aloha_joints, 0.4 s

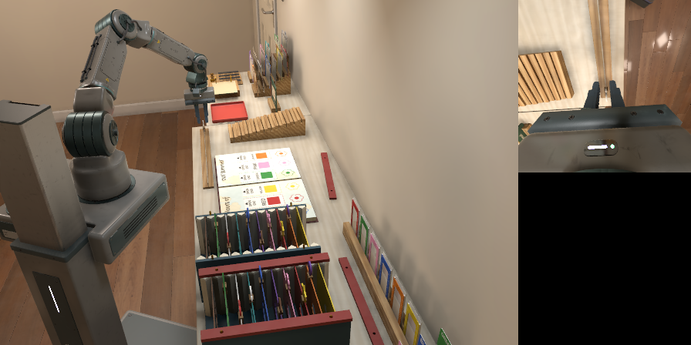R joints -21 59 -35 80 37 53 130, 668 8 82, 0 0 -100, -46 89 0, 18. Torso joints 589. Base. Camera -811 -805 847, 79 32 -52, 34 -94 -5
[-0.375, 1.021, -0.605, 1.398, 0.649, 0.922, 2.263, 0.16, 0.589, 0.000, 0.000, 0.000]

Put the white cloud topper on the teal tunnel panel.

[-0.348, 1.146, -0.587, 1.198, 0.659, 0.980, 2.338, 0.16, 0.589, 0.000, 0.000, 0.000]
